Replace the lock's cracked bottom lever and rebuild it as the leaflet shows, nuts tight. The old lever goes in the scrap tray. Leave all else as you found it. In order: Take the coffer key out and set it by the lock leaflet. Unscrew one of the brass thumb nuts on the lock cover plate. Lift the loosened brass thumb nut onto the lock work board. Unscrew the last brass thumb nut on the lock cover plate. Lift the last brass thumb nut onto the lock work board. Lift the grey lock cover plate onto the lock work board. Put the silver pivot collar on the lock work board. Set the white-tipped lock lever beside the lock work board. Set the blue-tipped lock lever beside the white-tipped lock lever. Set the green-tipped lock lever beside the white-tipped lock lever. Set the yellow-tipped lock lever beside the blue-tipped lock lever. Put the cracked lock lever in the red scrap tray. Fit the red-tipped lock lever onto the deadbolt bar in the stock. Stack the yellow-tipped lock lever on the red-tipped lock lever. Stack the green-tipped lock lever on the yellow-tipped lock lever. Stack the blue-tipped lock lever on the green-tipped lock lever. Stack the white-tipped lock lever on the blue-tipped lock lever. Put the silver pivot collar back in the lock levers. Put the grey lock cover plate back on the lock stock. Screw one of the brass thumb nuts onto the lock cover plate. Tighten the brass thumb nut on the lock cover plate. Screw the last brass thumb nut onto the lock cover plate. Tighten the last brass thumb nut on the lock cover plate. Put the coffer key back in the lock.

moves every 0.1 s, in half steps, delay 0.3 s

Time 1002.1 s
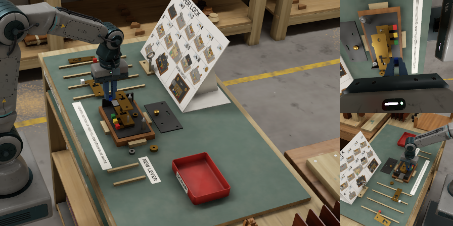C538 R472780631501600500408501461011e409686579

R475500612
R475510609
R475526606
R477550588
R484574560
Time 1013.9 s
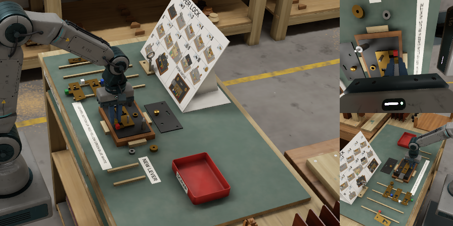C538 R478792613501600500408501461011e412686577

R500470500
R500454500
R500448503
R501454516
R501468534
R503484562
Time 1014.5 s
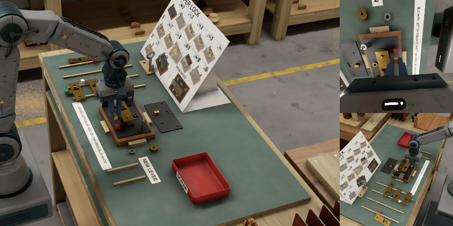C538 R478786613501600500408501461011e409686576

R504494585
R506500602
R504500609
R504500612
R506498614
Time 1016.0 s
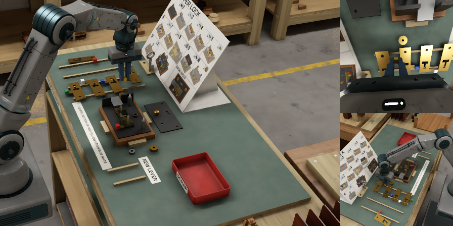C538 R481794676501600500408501461011e434702608

hold
hold
R499502499
R499506499500500500515
hold
hold
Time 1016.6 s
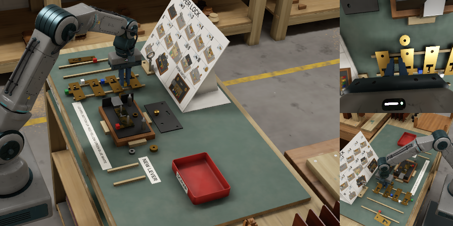C538 R481798676501600500408501461011e435703610

hold
R500498500
R500486500
R500468497
R501440486
R502420469
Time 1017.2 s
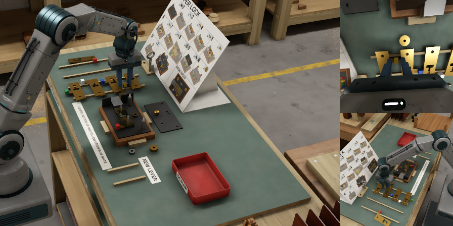C538 R481799676501600500408501461026e435704610

R500428441
R499452412
R498476394
R500490387
R499500385
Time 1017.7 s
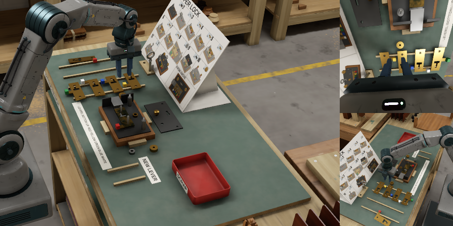C538 R481783665501600500408501461026e428696599

R500500384
R497500384
R499500385
R499500388
R500502395
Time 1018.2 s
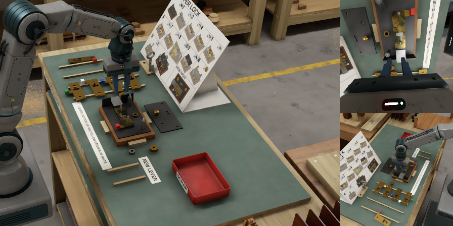C538 R480782635501600501408501461026e417688583

R500514411
R501528432
R501536459
R500534482
R500522494
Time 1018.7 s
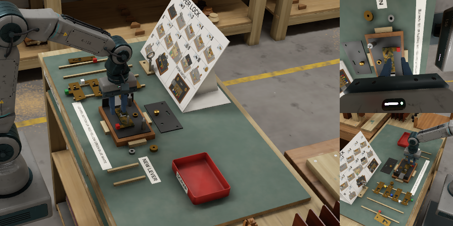C538 R480785610501600500408501461026e409686576

hold
hold
hold
R500510500
R500520500
R500522500
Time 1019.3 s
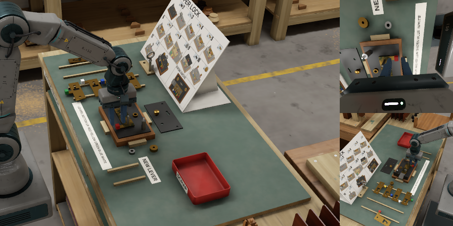C538 R480789608501600500408501461026e410686576

R500514500
R500506500
hold
hold
R500500500500500500474
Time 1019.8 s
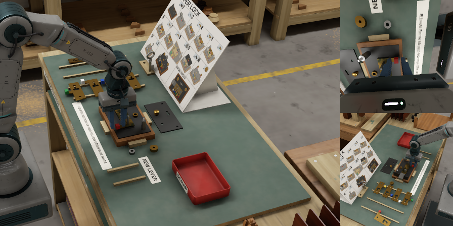C538 R480793608501600500408501461026e412686577

hold
hold
hold
R500498500
R500486500
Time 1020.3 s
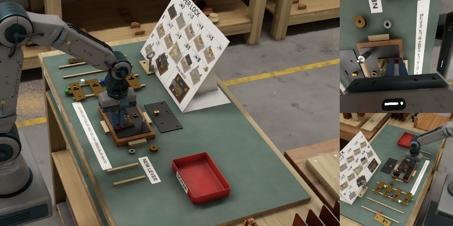C538 R480793608501600500408501461011e412686577

R500470500
R500452500
R501444499
R510450491
R522464480
R543482461
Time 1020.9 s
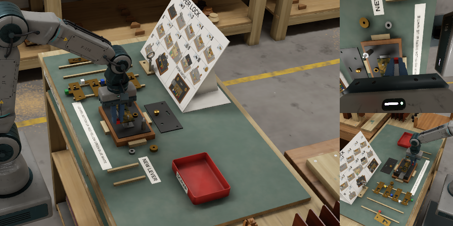C538 R480786608501600500408501461011e410686576

R561494445501500501500
R576500432
R584500426
R585500424
R586500422
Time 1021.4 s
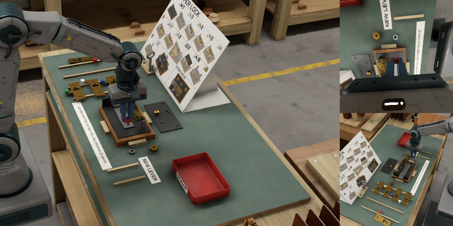C538 R490780599500600500408500461011e411686574

R586498422
R586500422
R586500422
R586500422
R586500422500502500500
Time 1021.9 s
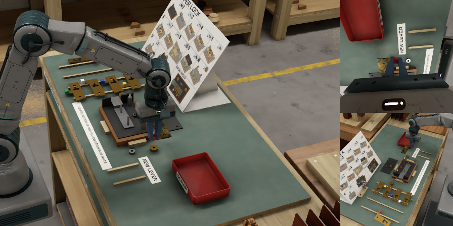C538 R511780578500600500408500461011e427690574

R585500424
R582500426
R576504432
R564524442501500499500
R549542456
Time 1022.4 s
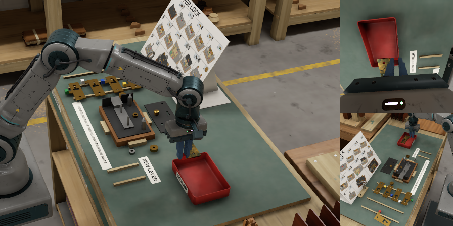C538 R533780558499600500408499462011e446700568

R528546475
R512536489
R503520500
hold
R499500501
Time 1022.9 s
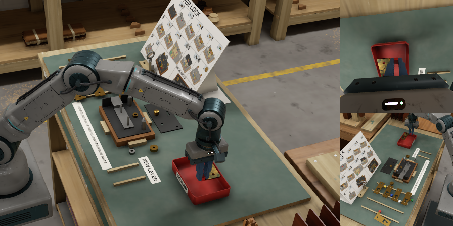C538 R546788546500600500408500461011e461711562

hold
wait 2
R500510500
R500524500
R500538500
R500542500
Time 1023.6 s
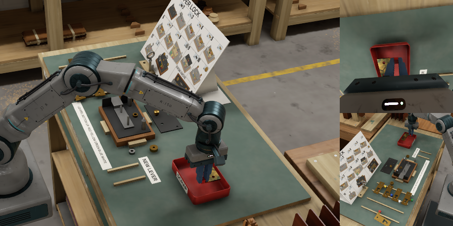C538 R546790546500600500408500461011e461712562

R500536500
R500526500500500500513
R500512500
hold
hold
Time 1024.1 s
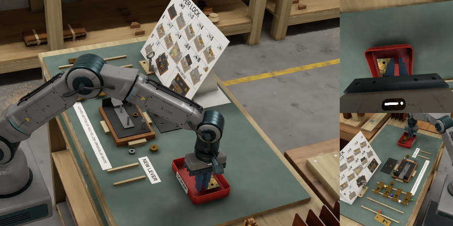C538 R546799546500600500408500461011e463714562

R500498500
R500486500
R500466500
R497440503
R494422511e480480513
R481426530500494500500
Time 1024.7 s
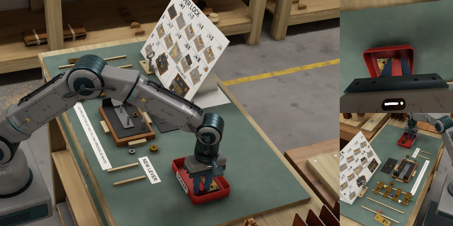C538 R546799546500600500408500461024e463714562

R469444555499486501500
R455470576497480503500
R446488589498476504500
R441498596498474504500
R441500599499474501500
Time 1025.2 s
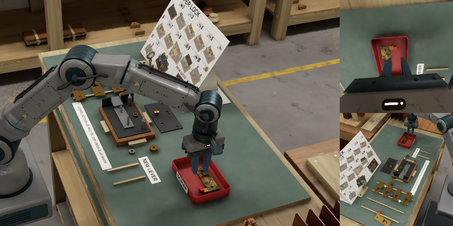C538 R542783552500600500409500457024e457708565

R440500600497474503500
R440498600497474503500
R441498599498474504500
R441498599500476503500
R440500600499476501500
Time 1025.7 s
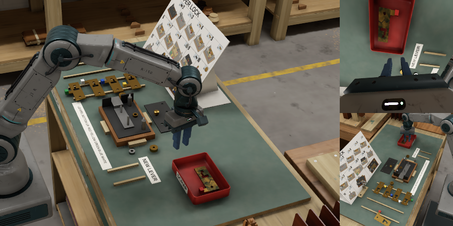C538 R527782580498600497423496437024e443698575

R438500599497474503500
R438500599497474503500
R441500599497476503500
R441500599499476501500
R441498599499474501500
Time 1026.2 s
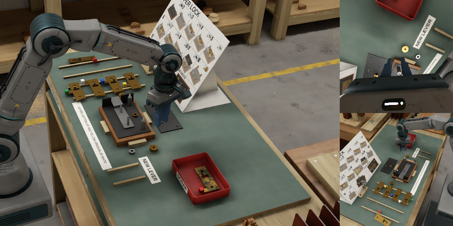C538 R513782603497600495437494422024e436694580

R441498599497474503500
R441500599497474503500
R443502600497474500500
R441500599497476500500
R441498599499476501500
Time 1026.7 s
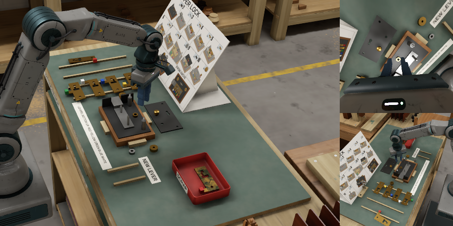C538 R498781629497600491456491410024e431694587

R443500600499474501500e498514548
R443500598497474500500
R441500599497474500500
R441500599497476500500
R441500599497476500500
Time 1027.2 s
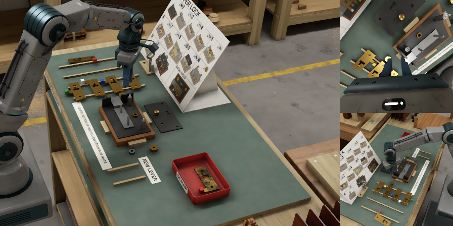C538 R484782655498599489478488403024e431696597

R443500600497474500500
R444500599499474501500
R444500599499476501500
R444500599497474500500
R444502596496472498500
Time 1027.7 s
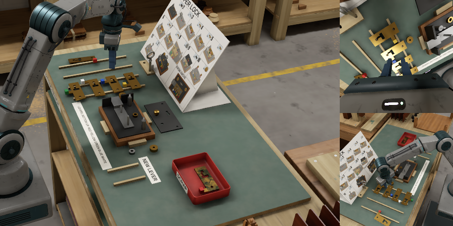C538 R469781681502599485500485401024e431703612

R449506589497472500500
R457524574499480499500
R467542556500490500500
R481546533500496500500
R494538514
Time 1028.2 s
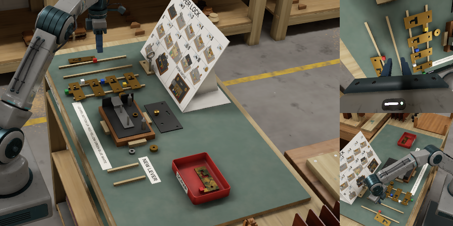C538 R455782706505598483524482405024e429716631

R499522501
hold
R500500500
hold
hold
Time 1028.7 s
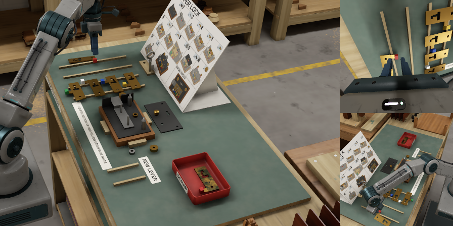C538 R450791714506598483528481406024e428724639

R500504497501500499500
R499508496
R499510496501500499500
R499510496
R499510496501500499500
R499510496
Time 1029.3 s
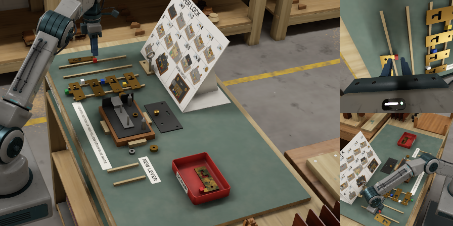C538 R450792714507598483528482406024e428723638

R500512497
R501512499
R501512499
R500512497
R500512497
